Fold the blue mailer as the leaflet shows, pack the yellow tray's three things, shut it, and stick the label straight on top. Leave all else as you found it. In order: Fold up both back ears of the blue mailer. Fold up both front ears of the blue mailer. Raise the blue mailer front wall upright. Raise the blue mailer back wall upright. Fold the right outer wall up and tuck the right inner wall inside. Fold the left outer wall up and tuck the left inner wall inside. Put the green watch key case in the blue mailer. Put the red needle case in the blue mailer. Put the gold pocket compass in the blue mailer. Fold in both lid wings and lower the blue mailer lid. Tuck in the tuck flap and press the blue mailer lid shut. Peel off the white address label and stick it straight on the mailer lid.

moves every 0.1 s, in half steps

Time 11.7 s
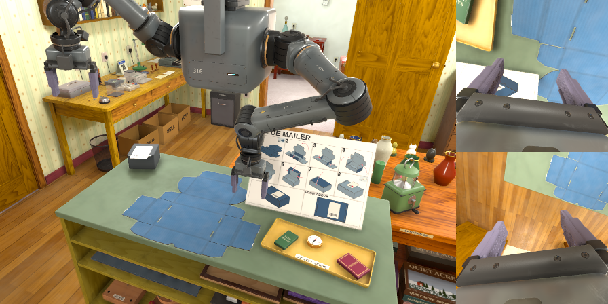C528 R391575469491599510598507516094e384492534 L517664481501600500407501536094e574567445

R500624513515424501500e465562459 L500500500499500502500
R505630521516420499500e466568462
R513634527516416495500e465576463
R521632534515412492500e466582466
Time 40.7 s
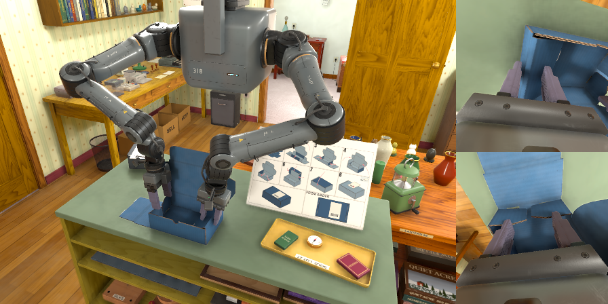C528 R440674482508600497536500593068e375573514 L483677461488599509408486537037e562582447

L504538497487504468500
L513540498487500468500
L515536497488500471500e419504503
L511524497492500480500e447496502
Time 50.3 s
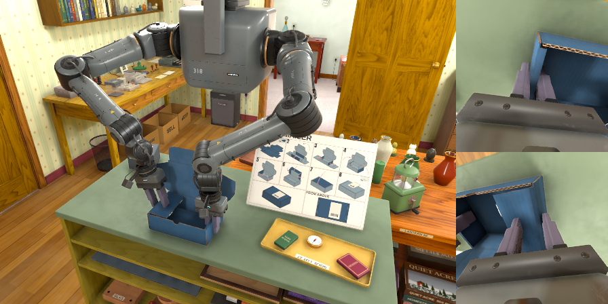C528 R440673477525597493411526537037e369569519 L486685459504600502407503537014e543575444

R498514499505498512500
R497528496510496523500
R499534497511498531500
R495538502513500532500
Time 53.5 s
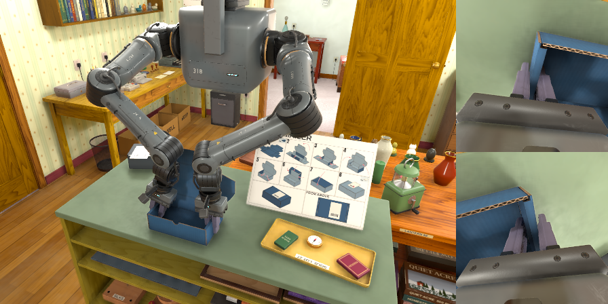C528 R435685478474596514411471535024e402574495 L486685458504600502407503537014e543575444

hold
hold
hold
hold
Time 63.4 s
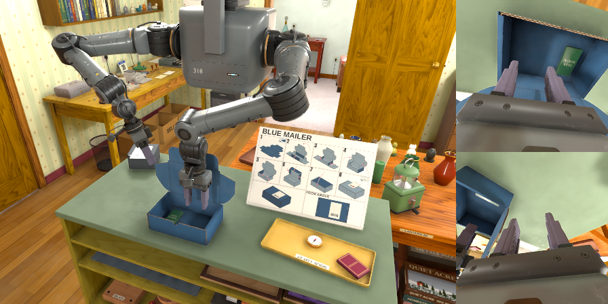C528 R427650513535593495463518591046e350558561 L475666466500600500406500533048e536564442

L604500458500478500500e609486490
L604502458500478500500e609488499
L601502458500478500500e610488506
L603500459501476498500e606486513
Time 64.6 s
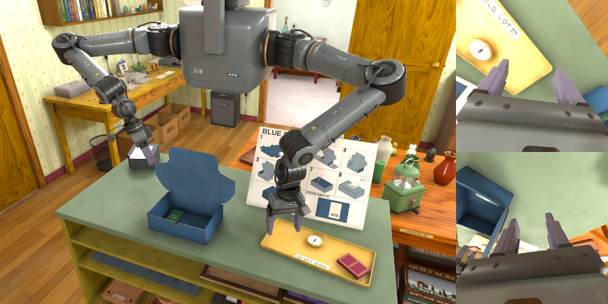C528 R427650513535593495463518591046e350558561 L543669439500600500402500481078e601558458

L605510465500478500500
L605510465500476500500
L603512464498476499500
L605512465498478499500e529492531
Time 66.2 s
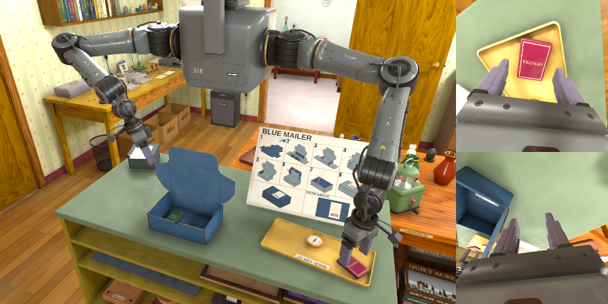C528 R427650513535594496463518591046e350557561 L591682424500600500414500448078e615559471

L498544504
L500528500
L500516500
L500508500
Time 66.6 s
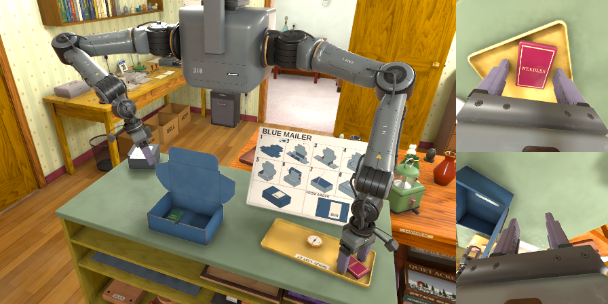C528 R427650513535594495463518591046e350557561 L591688424500600500414500449078e612562469

hold
hold
L500500500500500500471
hold
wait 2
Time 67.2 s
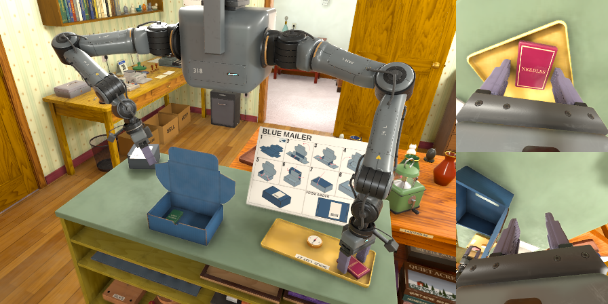C528 R427650513535594495463518591046e350557561 L591688424500600500414500449065e612562469

hold
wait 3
L500498500500500500494
hold
L501500498
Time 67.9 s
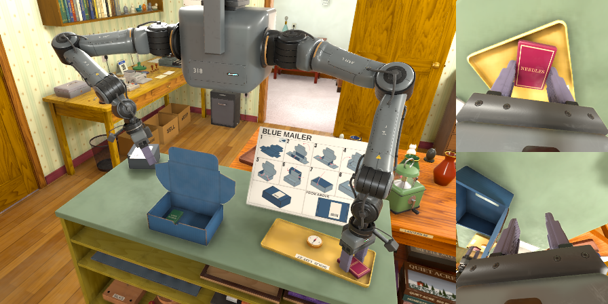C528 R427650513535594495463518591046e350557561 L591688424500600500414500449054e612562469

hold
L500500500
hold
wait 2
L500486500
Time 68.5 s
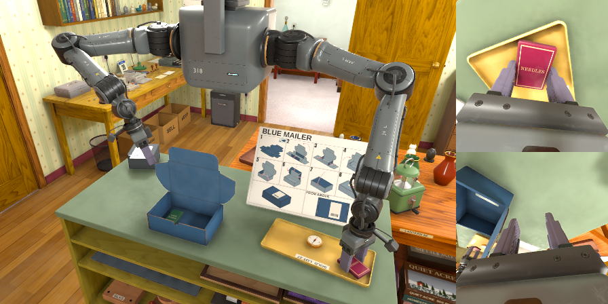C528 R427650513535594495463518591046e350557561 L591688424500600500414500449054e612562469

L497466501
L492436503500504500500
L476418508501512498500
L443436518501520498500
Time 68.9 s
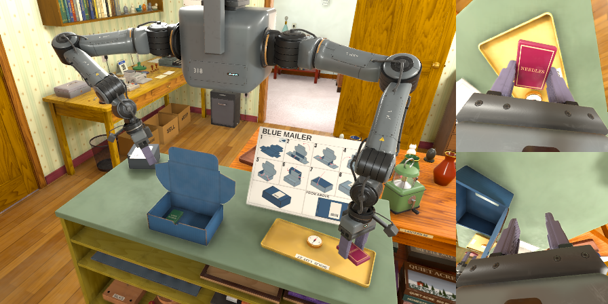C528 R427650513535593495463518591046e350557561 L587673425500600499411500454054e617557474

L413470529500526500500
L396486534500530500500
L396488534502532501500
L396488534502530501500
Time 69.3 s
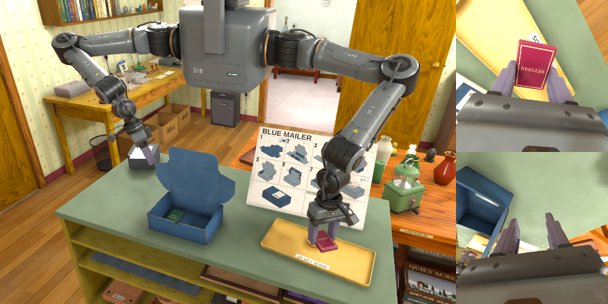C528 R427650513535594495463518591046e350557561 L565670432500600500403500476054e614557470

L396490534500530500500
L396490534500530500500e453502452
L396488534500530500500e444498448
L397488532500530500500
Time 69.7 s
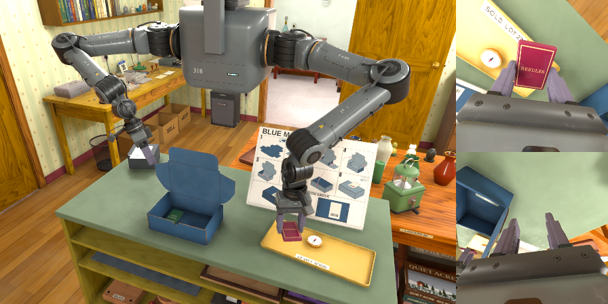C528 R427650513535594495463518591046e350557561 L542667440500600499400500498054e603558460

L397490532502530501500
L396490534502530501500
L398488534500530500500
L398488534500530500500
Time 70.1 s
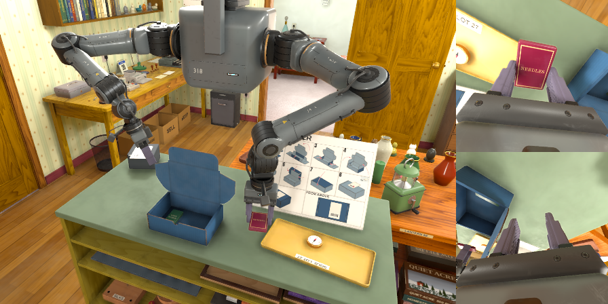C528 R427650513535594496463518591046e350557561 L520665448500600500402500521054e586560449

L399492537500530500500e399500460
L399496542500524500500e398504466
L402496544500514500500e399512476
L403498546502506501500e399516485
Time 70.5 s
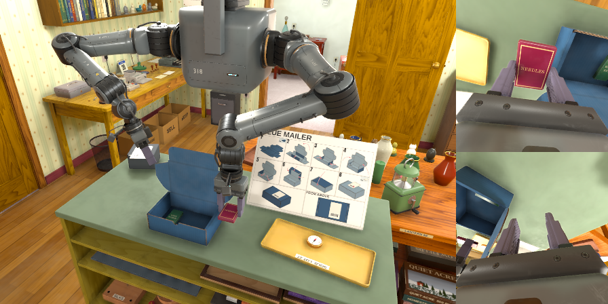C528 R427650513535594496463518591046e350558561 L498664457500600500407500536054e564562442

L402500548
L402504548
L408512546
L436544532
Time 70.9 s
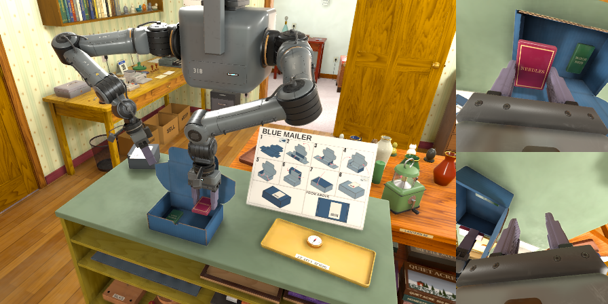C528 R427650513535594496463518591046e350557561 L477666467500600500407500536054e541566442

L466578518
L489588508
L499578502e485540515
L505556496
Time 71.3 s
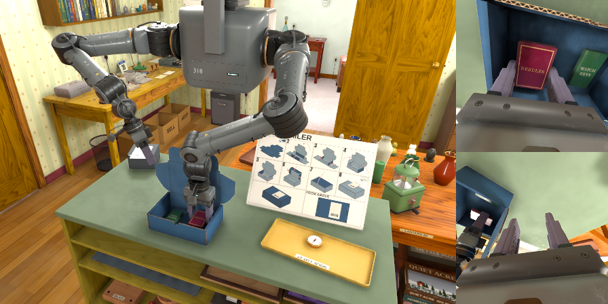C528 R427650513535594495463518591046e350557561 L475684469500600500407500536054e534577446

L507536495
L506520497
L503510499498500499510
L500504500498500499507
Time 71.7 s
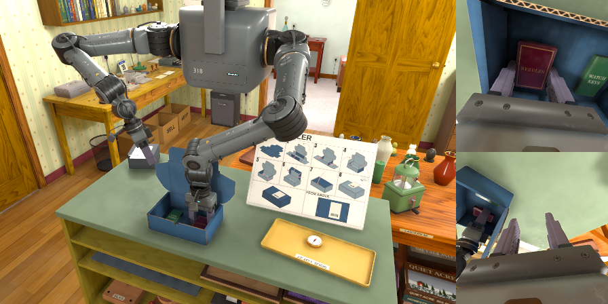C528 R427650513535594495463518591046e350557561 L476688468500600500407500536054e534579447

hold
hold
hold
hold
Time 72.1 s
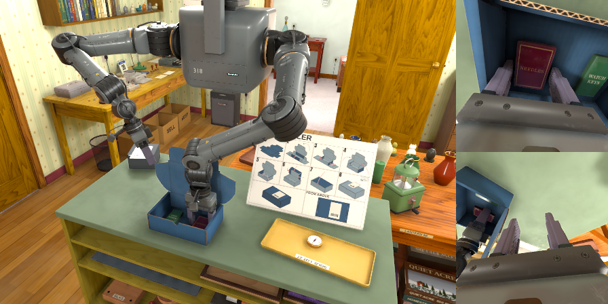C528 R427650513535594495463518591046e350557561 L476688468500600500407500536064e534579447

hold
hold
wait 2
L500454500
L503410499
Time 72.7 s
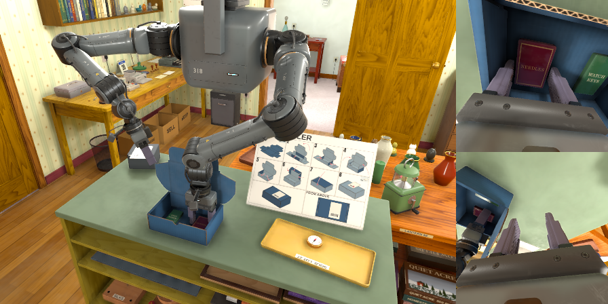C528 R427650514535594496463518591046e350557561 L476684469500600500407500536061e535577446

L515398490
L533414484
L561446471
L585480459500498500519e591468491
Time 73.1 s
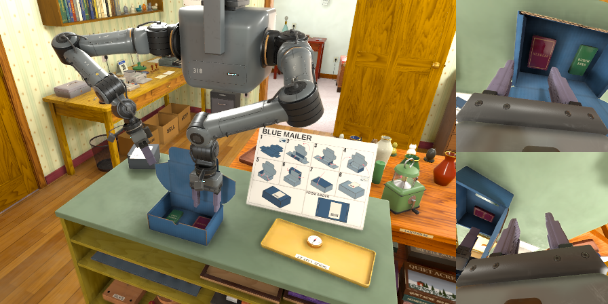C528 R427650513535594495463518591046e350557561 L483666465500600499407500536061e545566442

L597496454502496501500
L598500452503494499500
L597502454501494498500
L597502461500494500500
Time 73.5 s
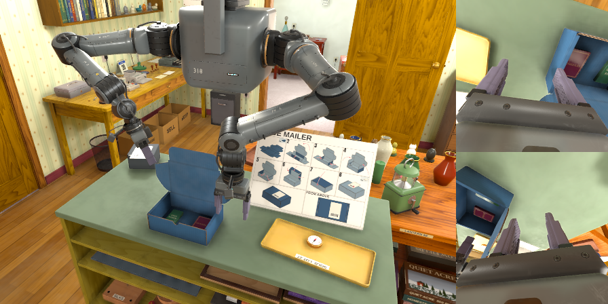C528 R427650513535593495463518591046e350557561 L504666454500600500405500532080e568562443

L601506472500494500500
L604512483500494500500
L605516494500494500500e593488542
L607516498498494499500
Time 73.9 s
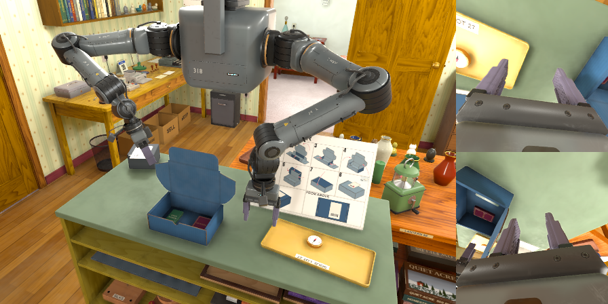C528 R427650513535593495463518591046e350557561 L527668450500600500404500528080e590560451

L607514495498494499500
L606514497500494500500
L604516496500494500500
L606516497500494500500
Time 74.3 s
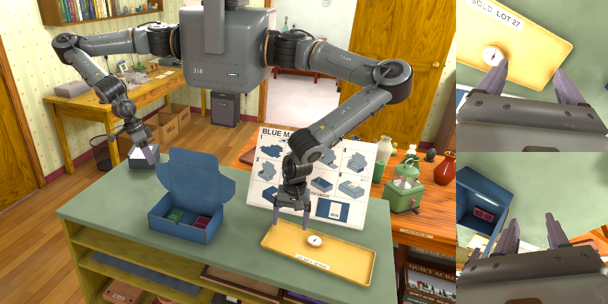C528 R427650513535593495463518591046e350557561 L550671449500600500403500524080e608559464

L606516497500494500500
L598514498500494500500
L560508498
hold
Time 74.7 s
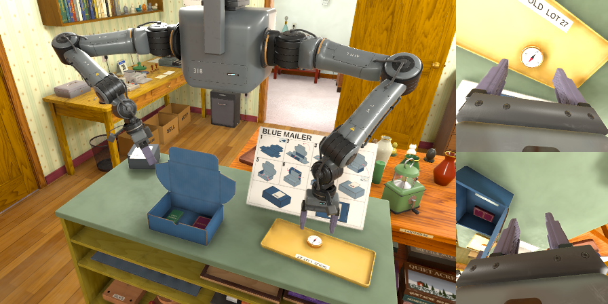C528 R427650513535593495463518591046e350557561 L569674448500600500402500520080e619557477

L498500499
hold
L500502500501496498494
L495514497500480500500
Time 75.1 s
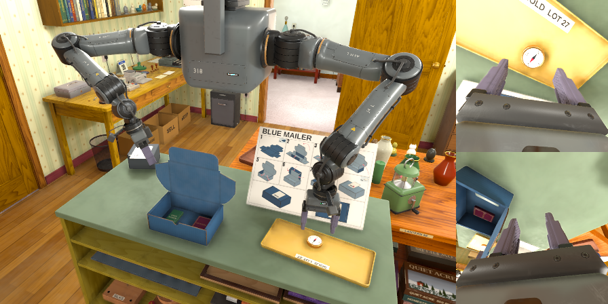C528 R427650513535594495463518591046e350557561 L569674448500600500402500519080e619558477

L491528495500466500500
L495534497500474500500
L499536497
L501538498
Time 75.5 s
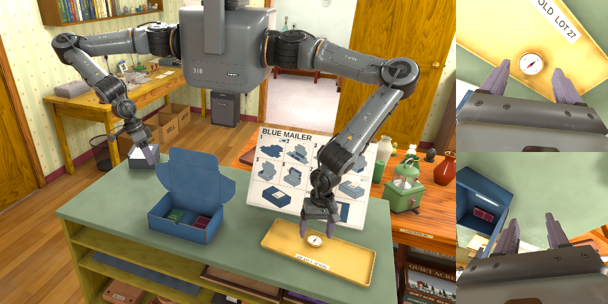C528 R427650513535594495463518591046e350557561 L568681447500600500400500502074e616560473

L500538500
L499528502
L500516500500500500472
L500508500
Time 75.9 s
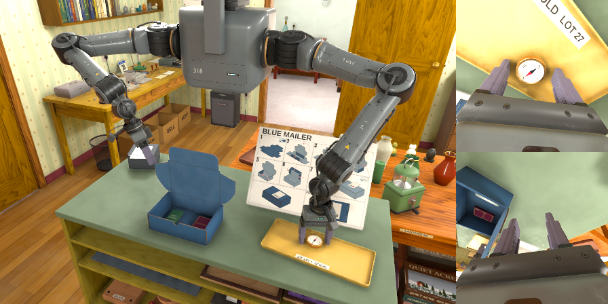C528 R427650513535594495463518591046e350557561 L568688447500600500400500502074e614563471

hold
hold
hold
hold
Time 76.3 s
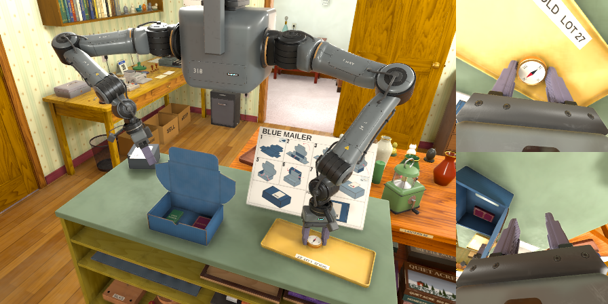C528 R427650513535594495463518591046e350557561 L568688447500600500400500502050e613563470

hold
hold
L500500500500500500496
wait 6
L500484500
L498466499
L489438499500492500500
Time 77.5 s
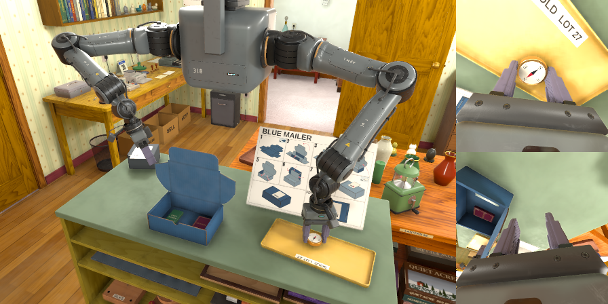C528 R427650513535594495463518591046e350557561 L568684447500600500400500502049e615562472

L475418500500482500500
L443434501500470500500
L412464503501460498500
L393480505501456498500
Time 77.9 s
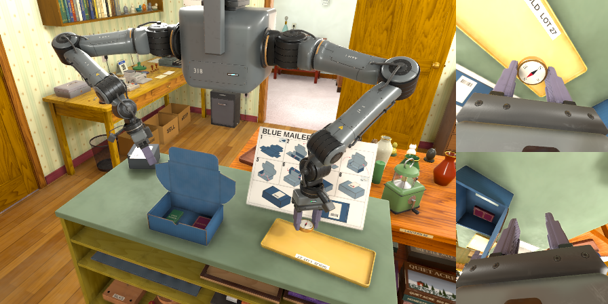C528 R427651513535594495463518591046e350558561 L556671448500600500402500481049e613560470

L392482504500454500500e432512432
L393482505500454500500e425508433
L392484504500456500500e418510437
L393484505502456501500e412514444
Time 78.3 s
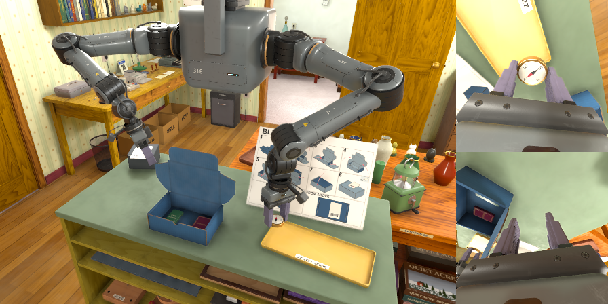C528 R427650513535594495463518591046e350558561 L533667449500600500414500449049e597562455

L393484507502454501500e411514451
L395486510500454500500e408512456
L395490515500456500500
L396494522500456500500
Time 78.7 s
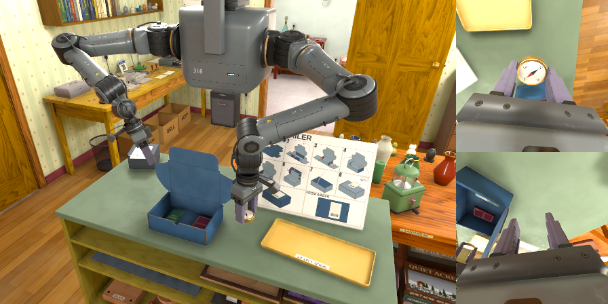C528 R427651513535594496463518591046e350558561 L509664451500600500436500423049e576565446

L398498530500456500500e395512476
L398498534499460502500e390498481
L396498534499468502500e388498489
L398500534500482500500e385490496
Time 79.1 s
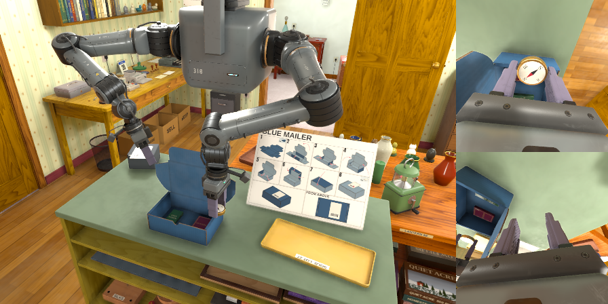C528 R427650513535594496463518591046e350558561 L487664459500600500461500408049e552567442

L398500534500494500500e387490504
L400502531e393502514
L404510531e405518522
L433544524e431532524
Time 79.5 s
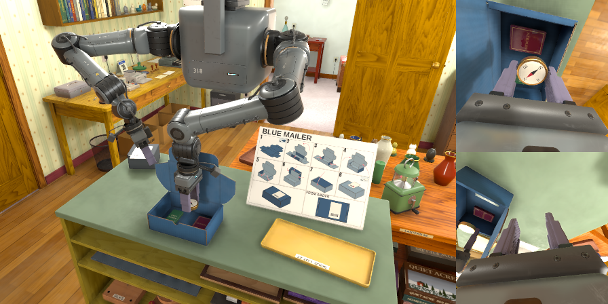C528 R427650513535594496463518591046e350557561 L465665466500600500463500407049e528567445

L464578513e458544523
L488588505
L497578501e494554520
L504556497e501542514
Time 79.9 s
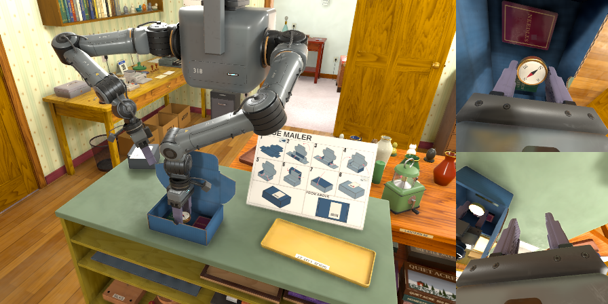C528 R427650513535594496463518591046e350557561 L460682468500600500463500407049e522578450

L503536499
L501520498
L500510500500498500510
L500504500500498500507
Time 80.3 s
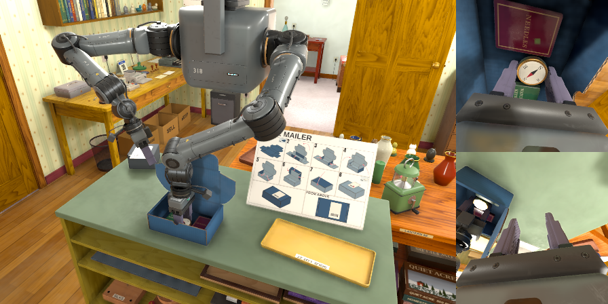C528 R427650513535594495463518591046e350557561 L460688468500600500464500407049e522582451

L500502500500500500500
hold
hold
hold
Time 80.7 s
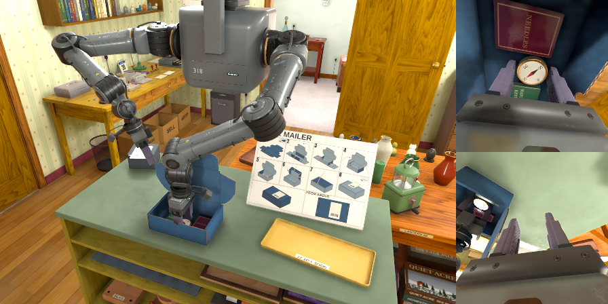C528 R427650513535594495463518591046e350557561 L460688468500600500464500407056e521582451

hold
hold
L500490500
L500474500
L500440500
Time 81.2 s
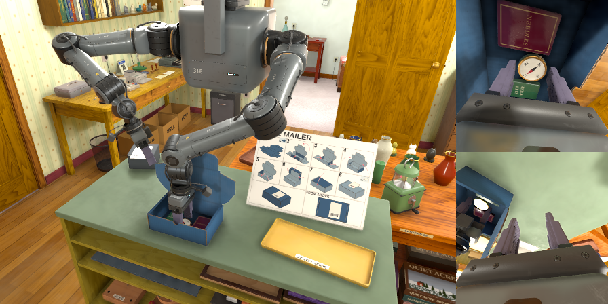C528 R427650513535594495463518591046e350557561 L460684468500600500464500407056e522580451

L505412498
L526408489500502500500
L551424480501506503490
L577446470503516506500e596452469
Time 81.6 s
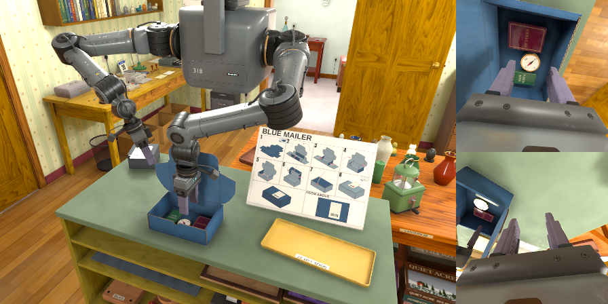C528 R427650513535593495463518591046e350557561 L468666465498600500460499408056e531570445

L590466466503524511500
L597476465502528513500
L598480464502528513500
L597480463502528513500
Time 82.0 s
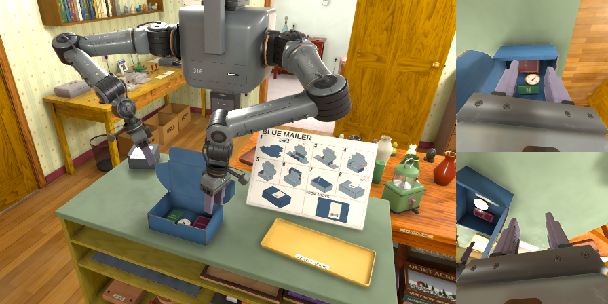C528 R427650513535593495463518591046e350557561 L489660457489599503442496418046e559563442

L598482464504528514500
L597482470505528512500
L597482483503528511500e616474545
L584482521502528513500e602480551
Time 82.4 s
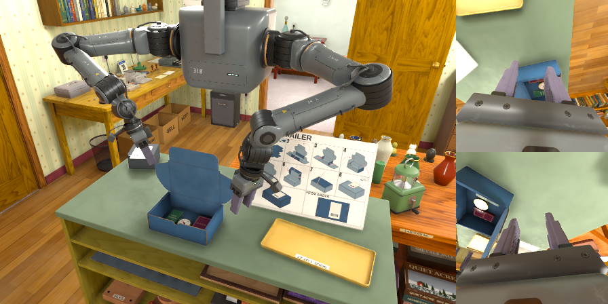C528 R427650513535593495463518591046e350558561 L510656452481598509427492432046e587558449

L570484560502528513500e595490557
L555486584502528513500e583494557
L543486590504528514500e570496555
L508484588504528514500
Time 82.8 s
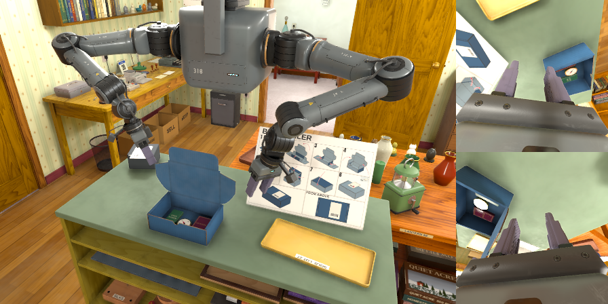C528 R427650513535593495463518591046e350558561 L521652470474595516415485449046e606557462

L480484577503528511500
L476490546501518507500
hold
hold
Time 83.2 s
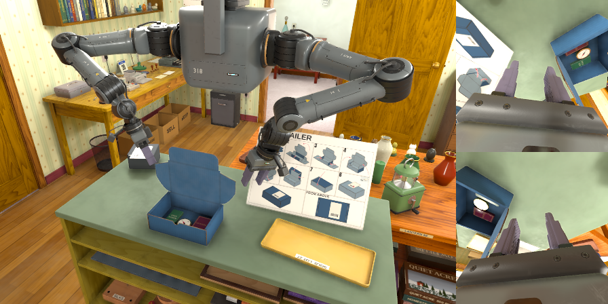C528 R427650513535594495463518591046e350557561 L517651478471594520411482458046e606557462

L500500500
R503500499 L497500501
R514500491 L488500501
R521500482 L476500499
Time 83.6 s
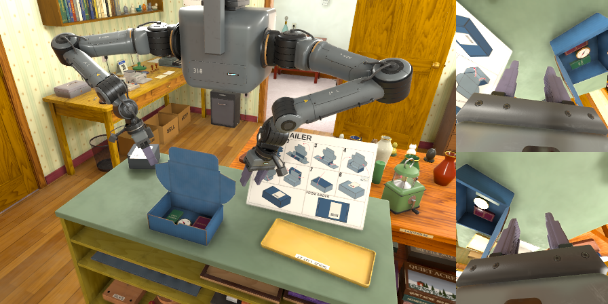C528 R429651512535594496463518591046e351558559 L516651478471594520411482458046e605558461

R518500475 L474500493
R509500475 L478500486
R499500472 L482500479
R494502469 L483502473
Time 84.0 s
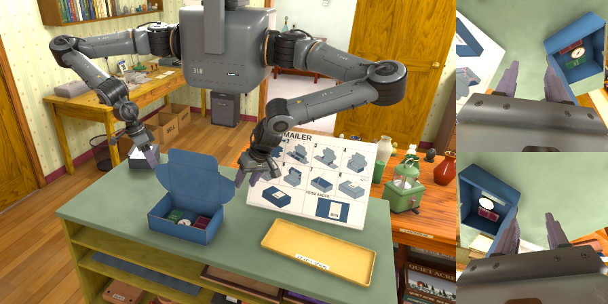C528 R430651506535594496463518591046e352558553 L511651475472594520411482458046e600558457

R493504462497496496500 L481504467502502505500
R497506458495492493500 L475506466502506510500
R505506457493494492500e504502484 L468506472502506510500
R513506462496502491500e506504480 L464506479504500509500
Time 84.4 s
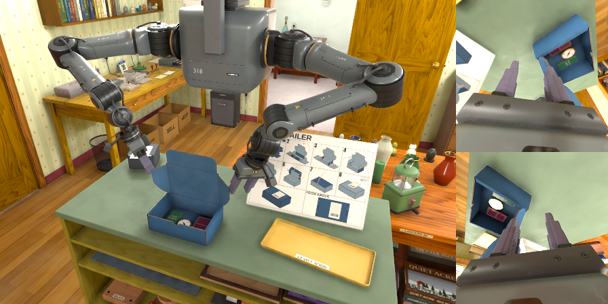C528 R429652498539592494462522590046e352559550 L506652468467592522411478460046e597559455

R519506472506520489500e504506484 L467506494511482506500
R525504484514536487500 L472504506518462500500e493508496
R529500493519548485500 L473502513524450497500e495506497
R532498494524556485500 L472498515528446494500
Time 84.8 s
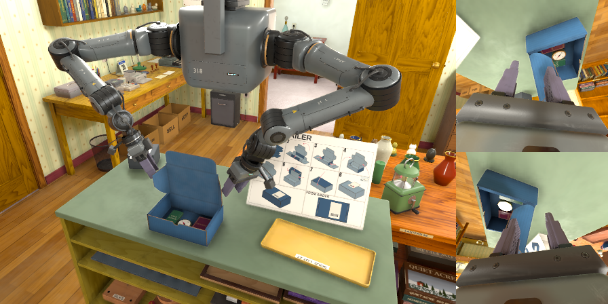C528 R434652494545589491492514599046e353560547 L500652469461589524427486433046e595560454

R534498495526556484500 L472498519531444494500
R536496496528556485500 L471496521531444494500
R534496495527552483500 L471496521530448495500
R532498494524546481500 L471498516530454500500
